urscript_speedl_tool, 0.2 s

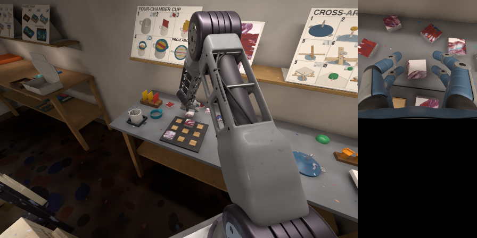R 79 555 785, 17 74 65, 96 1 -27, 64, tips 18 -40 147, 18 40 146, -18 40 147, -18 -40 147. Base. Head -20 40. Camera 625, 0 64 77, 100 0 0

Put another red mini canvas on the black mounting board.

speedl(in_tool([0.009, -0.008, 0.032, 0.03, 0.01, -0.03]), a=5)
rq_move(126)
set_thumb([0.000, 0.000, 0.000])
set_index([0.000, 0.000, 0.000])
set_middle([0.000, 0.000, 0.000])
set_ring([0.000, 0.000, 0.000])
set_base([0.000, 0.000, 0.00])
set_head([0.00, 0.00])
